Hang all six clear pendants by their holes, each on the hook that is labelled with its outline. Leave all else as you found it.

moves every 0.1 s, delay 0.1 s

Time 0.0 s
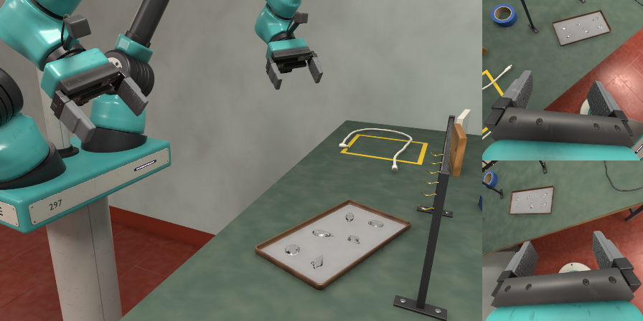C520 R452537398566570471445518418094 L535536492527565429404510473094

hold
L499501493501502500500
L498503482501505499500
L498504470502509498500
L497506461503512498460
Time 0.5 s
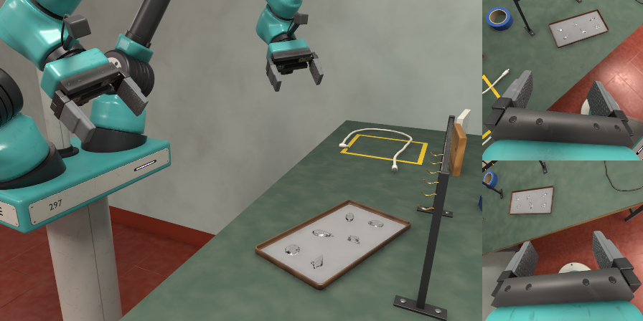C520 R452537398566570471445518418094 L534537485522566428403512481094

L495507454504513497460
L495508451504514496460
L495508449504514496463
L496508449504513496500
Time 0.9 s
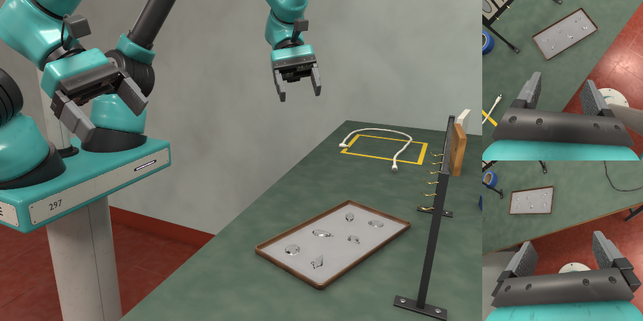C520 R452537398565570471445518418094 L532540464511569429402517502058

L496507448504513495500
L496507448504512494500
L495507448503512494500
L496508448503511494500
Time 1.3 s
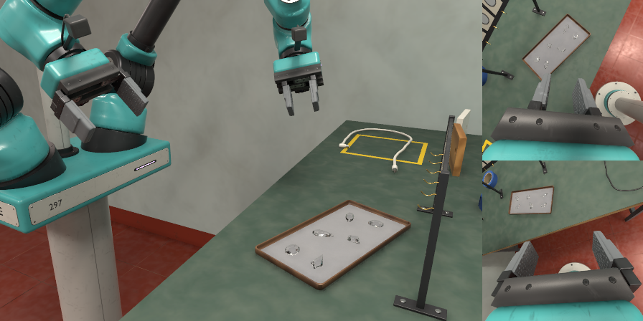C520 R452537398565570471445518418094 L529543442503573432406524522039

L497508449503510494500
L496508449502510494500
L496507454502509494500
L497506459502507494500
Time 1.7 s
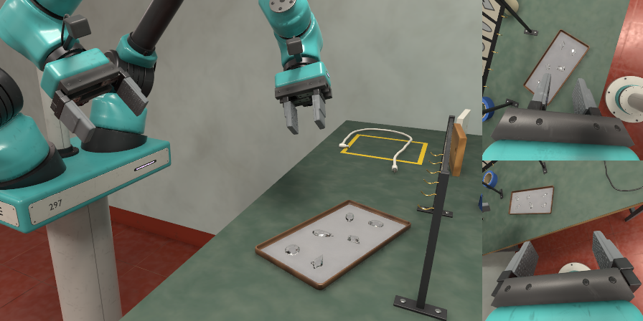C520 R452537398565570471445518418094 L528547420499576435413531537039

L498504465501505495500
L499503474500504496500
L499502484500503497500
L500501494
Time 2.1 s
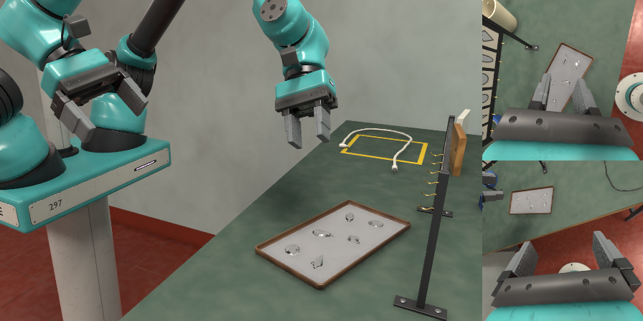C520 R452537398566570471445518418094 L527549408500577436417536543039

hold
hold
L500509492501497503500
L500519482502495507500
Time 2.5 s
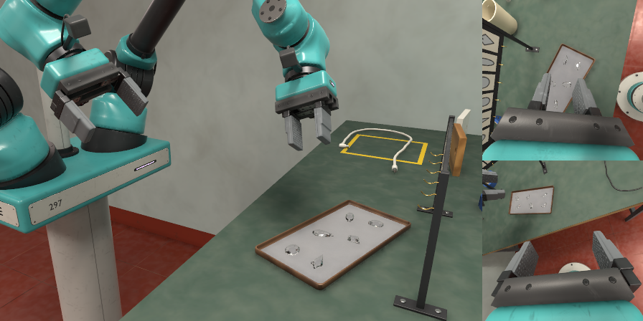C520 R452537398566570471445518418094 L527550407500577436416535542039

L501529473504493511500
L502534469505491512491
L501540465505490513500
L501541466505489512500
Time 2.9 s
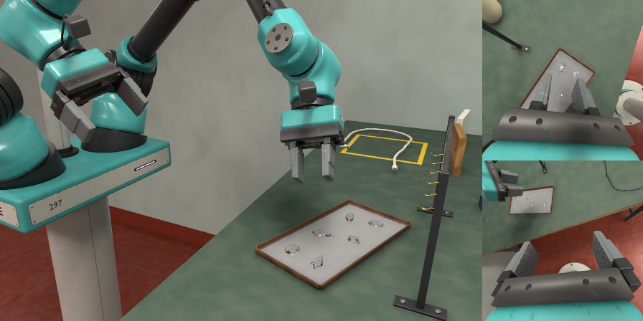C520 R452537398566570471445518418094 L527564394493581441407516533030

L502541469505490511500
L501536474504491508500
L501529483503493506500
L500523489502496504500
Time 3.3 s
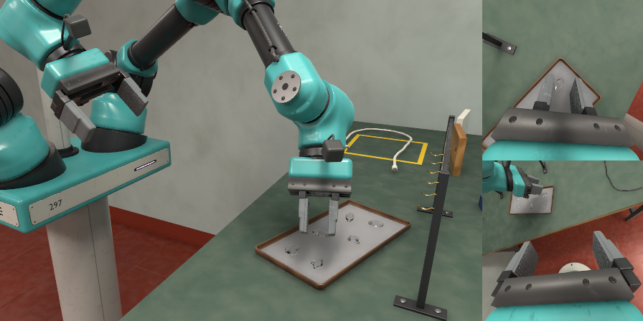C520 R452537398566570471445518418094 L527580382490584446402501521030

L501513495
hold
hold
hold
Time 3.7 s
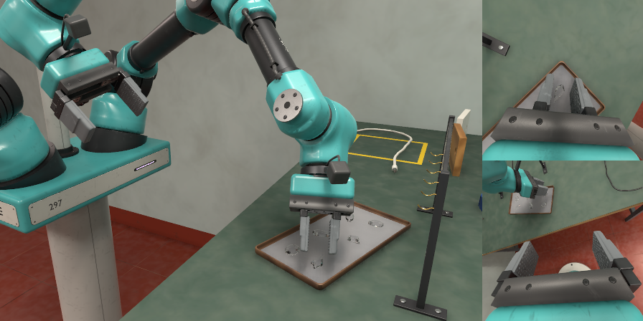C520 R452537398566570471445518418094 L528583381489584447402500520030

L500507501500499500500
L500513502
L500513502500499500500
L500509501
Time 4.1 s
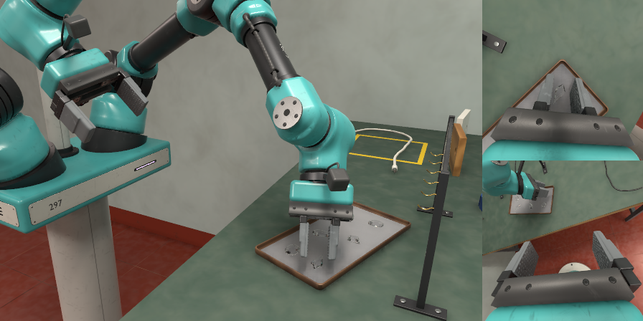C520 R452537398566570471445518418094 L528587382490584446402500518030

L500506500
L500503500
L500501500
L500501500500500500483
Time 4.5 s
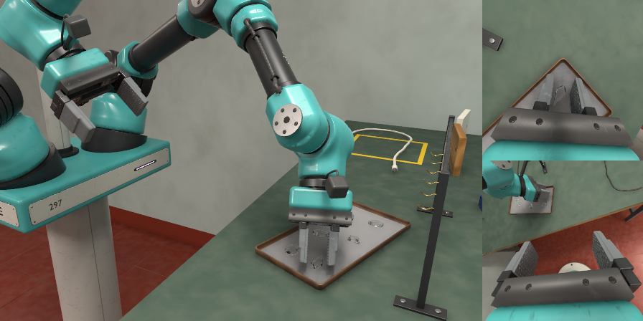C520 R452537398566570471445518418094 L528589382490584446402500518030

hold
hold
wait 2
L500499500500500500494
hold
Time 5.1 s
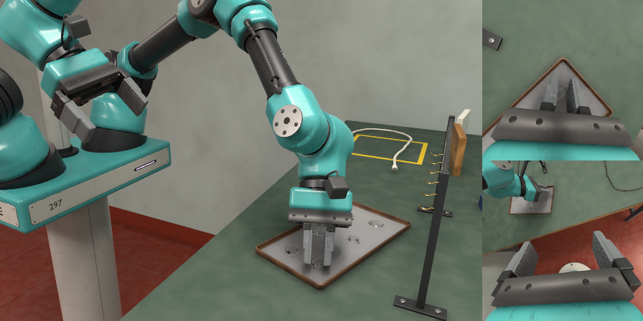C520 R452537398566570471445518418094 L528589382490584446402500518018

hold
hold
L500493500
L501486501499499500500
